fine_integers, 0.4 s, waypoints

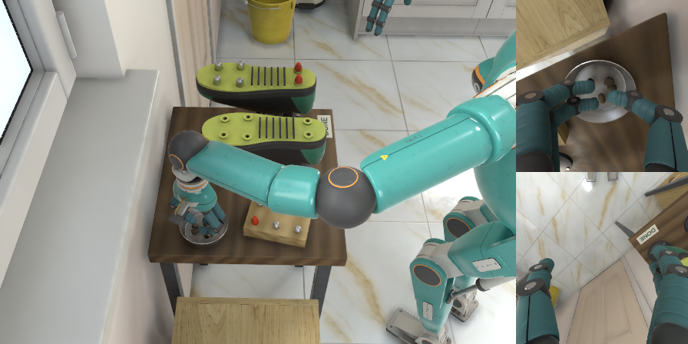R 420 -16 260, 0 0 -100, 0 100 0, 126, tips 0 -75 146, 12 74 147, -12 74 147. L 461 597 35, 0 0 -100, 97 24 0, 12, tips 0 15 130, 12 -16 131, -12 -11 130. Base. Camera -38 994 971, 41 -48 -77, -76 -65 1
42036,-1628,25992,-17,-31386,-1,12610,0,-7490,14558,1152,7364,14673,-1151,7364,14674,46125,59741,3528,-19365,-24699,-33,1177,0,1540,12995,1151,-1605,13129,-1151,-1091,12990,0,0,0

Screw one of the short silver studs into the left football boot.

42009,-1616,25951,-30,-31412,-3,12610,0,-7487,14560,1152,7360,14675,-1151,7360,14675,41984,54817,6905,-20507,-23731,69,1004,0,1410,12944,1151,-1339,13077,-1151,-1259,13064,-38,-29,2
